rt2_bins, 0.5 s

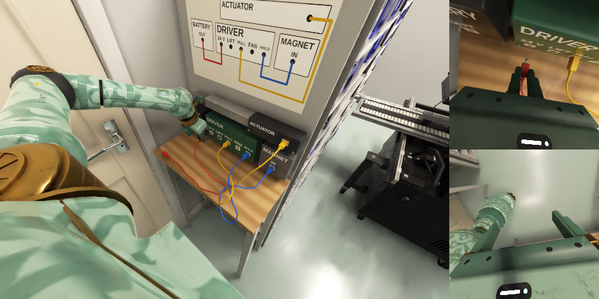R 224 -412 260, 0 0 -100, 0 -100 0, 110. L 455 477 79, 35 0 -94, 1 -100 0, 14. Base. Head 41 45. Camera 110 53 550, 53 46 -71, 66 -75 0

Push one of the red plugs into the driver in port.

0 128 128 128 128 128 128 0 136 128 128 128 128 128 255 128 128 128 128 128
